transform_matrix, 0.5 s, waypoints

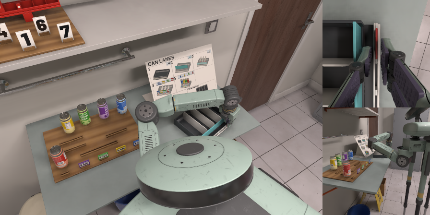R 295 -571 55, -2 -35 -94, -100 3 0, 14. Base. Camera 20 252 948, 47 -51 -72, -71 -71 4
matrix: -0.031 -0.999 -0.016 0.295 -0.938 0.035 -0.345 -0.571 0.346 0.005 -0.938 0.055; gripper: 0.014
base: 0.000 0.000 0.000

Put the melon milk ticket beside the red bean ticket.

matrix: -0.054 -0.998 -0.021 0.316 -0.947 0.058 -0.316 -0.522 0.316 0.002 -0.949 0.134
